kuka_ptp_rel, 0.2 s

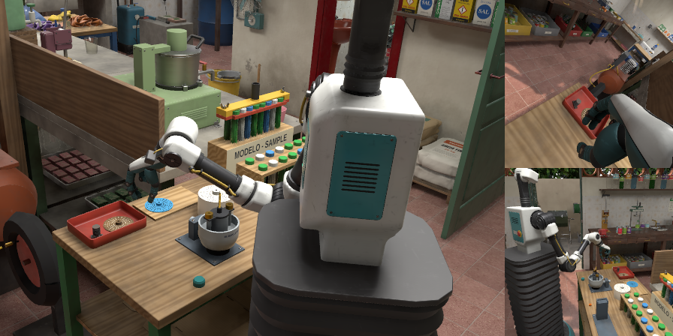R joints 8 16 115 1 -88 25, 457 -334 189, 2 -1 -100, 93 -37 2, 28, tips 15 25 124, 24 68 125, 7 68 125, -10 40 66, -22 39 60. Torso joints 447. Base. Camera 119 881 881, 4 -90 -43, -100 -8 6

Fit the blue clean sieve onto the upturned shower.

PTP_REL {A1 0.10, A2 0.11, A3 -0.26, A4 0.15, A5 0.12, A6 0.02}
SET_base({forward -0.4, left 0.1, turn_left -0.01})
